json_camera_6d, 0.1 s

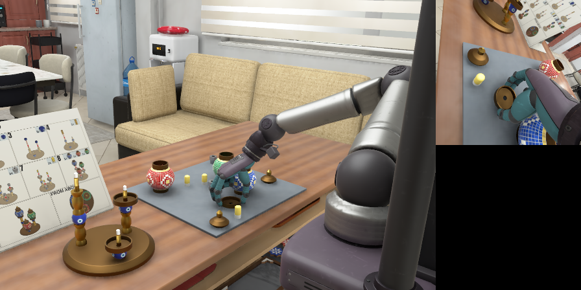R 38 157 1257, -3 95 31, -98 4 -19, 54, tips 15 13 124, 24 81 125, 6 82 125, -10 40 64, -21 39 57. Base. Camera 566, 2 -95 -31
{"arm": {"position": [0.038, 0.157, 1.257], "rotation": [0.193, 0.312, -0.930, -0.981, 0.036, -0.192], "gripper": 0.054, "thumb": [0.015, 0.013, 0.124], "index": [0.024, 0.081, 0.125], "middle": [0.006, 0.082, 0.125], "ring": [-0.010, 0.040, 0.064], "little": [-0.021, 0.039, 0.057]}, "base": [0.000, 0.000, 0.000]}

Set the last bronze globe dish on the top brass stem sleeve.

{"arm": {"position": [0.035, 0.129, 1.245], "rotation": [0.193, 0.312, -0.930, -0.981, 0.035, -0.192], "gripper": 0.039, "thumb": [0.016, 0.024, 0.123], "index": [0.024, 0.074, 0.125], "middle": [0.006, 0.075, 0.124], "ring": [-0.010, 0.040, 0.061], "little": [-0.020, 0.039, 0.055]}, "base": [0.000, 0.000, 0.000]}
